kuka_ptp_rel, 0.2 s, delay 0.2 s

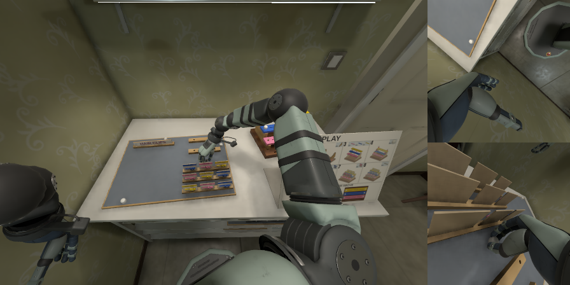R joints 117 26 17 82 -10 -49 -105, 511 -185 31, 1 0 -100, -18 98 0, 12, tips 13 28 105, 20 50 105, 5 54 105, -8 35 50. L joints 162 23 41 133 70 -51 -32, 265 248 226, -71 44 -55, -62 0 79, 81, tips 13 10 103, 18 -89 104, 3 -90 105, -11 -90 102. Torso joints 713. Base. Head -26 47. Camera 127 -35 606, 61 -30 -73, -43 -90 0

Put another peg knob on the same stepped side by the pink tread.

R: PTP_REL {A1 3.87, A2 4.42, A3 -2.67, A4 1.42, A5 2.03, A6 -1.82, A7 -2.00}
R: GRIP(0.0)
L: PTP_REL {A1 0.01, A2 -0.04, A3 -0.04, A4 -0.10, A5 0.05, A6 -0.04, A7 -0.13}
